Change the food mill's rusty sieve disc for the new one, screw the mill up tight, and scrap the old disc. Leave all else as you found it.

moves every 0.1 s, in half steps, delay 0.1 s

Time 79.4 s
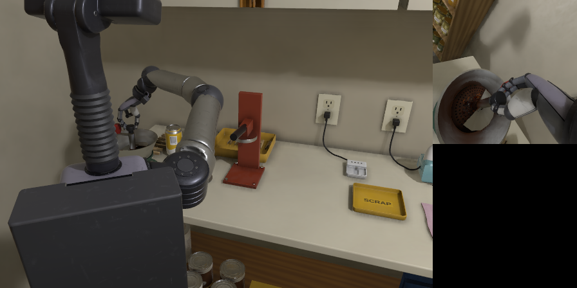C526 R423618539502600500400502506024t515521604i520558605m505557605r492536547e492578482

hold
hold
hold
Rt498519494i499490497
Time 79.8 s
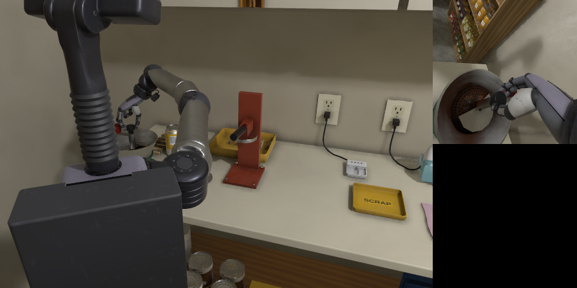C526 R423618539499600500402499480024t514521604i520558605m505558605r492536547e484581484

hold
Rt499510498i499495499m500496499
R500498498500504498500t501500500i499500500m500499500
R500498498500510498500t501498500i500502500m500501500
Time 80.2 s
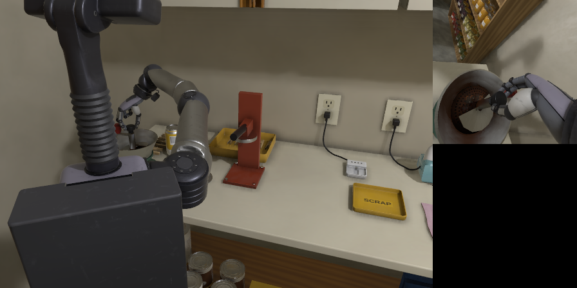C526 R423618539499600500402499480024t513521604i521558605m505558605r492537547e484582484

R500498498500518500500t500498500i500503500m500503500
R500498498502538500500t500497500i500504500m500504500e550490494
R501498498502568500500
R499496496502598500500i500501500m500501500r500499501
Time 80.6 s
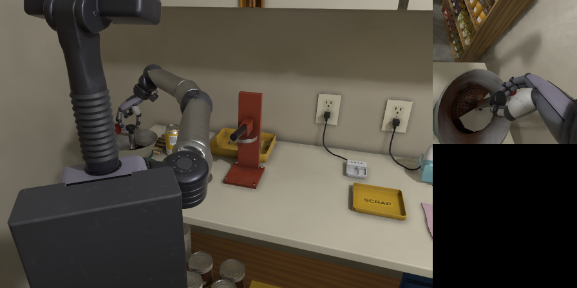C526 R423618539500600500401500489031t514518604i520562605m505561605r492537547e487580483

R499496494500620500500t499499500r500499504
R496496493500632502500t499499500r500499505
R494498493501636504500m501500500r500499505
R495498495501636504500r500499504
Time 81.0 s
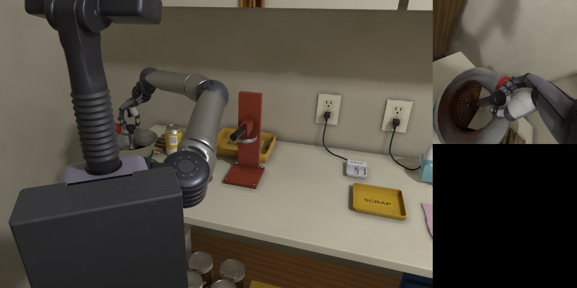C526 R424618539502600500407502537033t514516604i520563605m505562606r492535549e497571478

R499498496501640504500r500499504e402388438
R502496500502648501500
R502496501504656501500e351444448
R503494503504660499500
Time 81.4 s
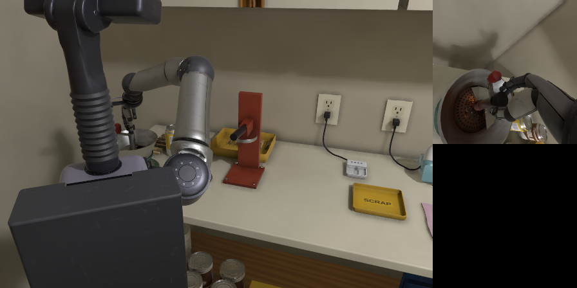C526 R423619538501600498467502594034t513516604i520563605m506562606r492534555e485553469

R499494502504664499500
R498496500504664499500
R493498496504650499500
R490498494502628500500
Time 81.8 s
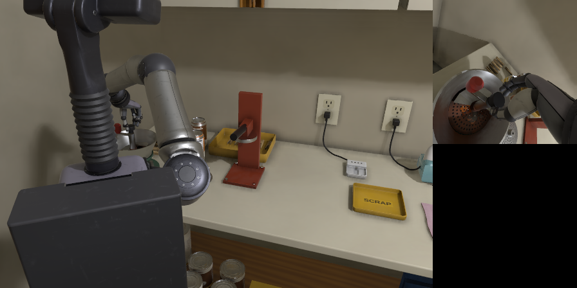C526 R424618539500600499552501586036t512514605i520563605m506563606r492534555e461553465

R490500492500590500500t502503500
R492502492498552500500t502504500
R496502491t501502500
hold
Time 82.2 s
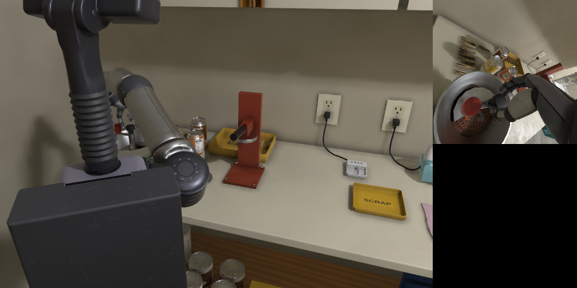C526 R423618539500600501590500543034t512516605i520563605m506563606r492534555e448566468

hold
hold
Rt500502500i500498500m500498500
R500498498500498500500t500505500i500494500m500494500
R500498498500494500500
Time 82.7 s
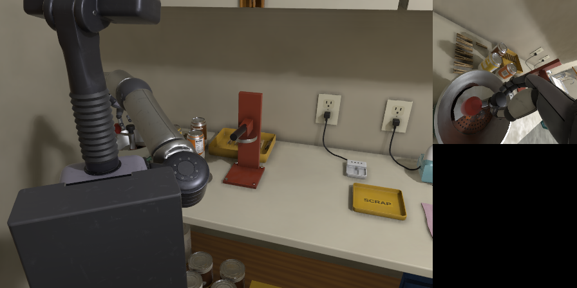C526 R423618539500600500591500540033t513517605i520563605m506562606r492534555e448568468

R501498498500490500500t500502500i500494500m500494500e513488501
R501498498500476500500t500504499i499498499m500497499
R500498498500460500500t501512497i499495498m499495497r500500498
R500498498500432500500t501520495i499492498m499492497
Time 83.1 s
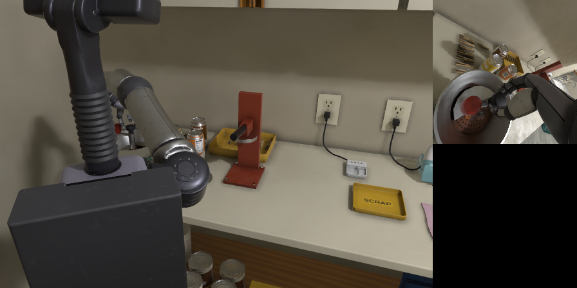C526 R423618539500600500589500545027t513518605i520558606m506558606r492534555e449566468

R500498498500408500500t501521494i499491498m500491497r500500497
R501496498500382500500m500491497e592420479
R501498498500362500500t500521494r500500498
R500498498500350500500r500500498
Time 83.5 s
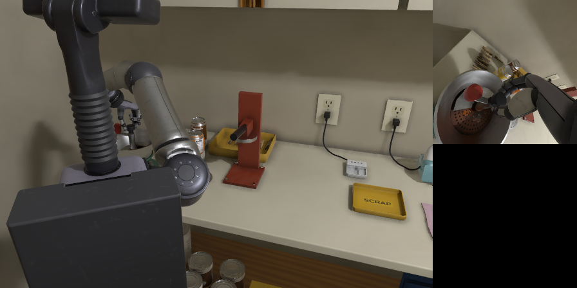C526 R423618539500600500562500579024t514520604i520557605m505557605r492534552e458555465

R499498496500346500500r500500498e649488521
R499498496500348502500
R499498496500352502500r500500498e656570556
R500498498500358502500
